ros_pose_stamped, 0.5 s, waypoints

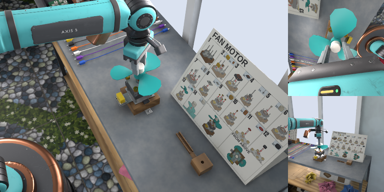R 675 119 189, 0 0 -100, -66 -75 0, 39. Camera 542 -517 926, 13 57 -81, 97 -23 0
pose: {position: {x: 0.6751, y: 0.1195, z: 0.1891}, orientation: {x: -0.935, y: 0.355, z: -0.001, w: 0.000}}
gripper: {position: 0.0395}

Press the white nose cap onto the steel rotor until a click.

pose: {position: {x: 0.6708, y: 0.1189, z: 0.2164}, orientation: {x: -0.935, y: 0.355, z: -0.001, w: 0.001}}
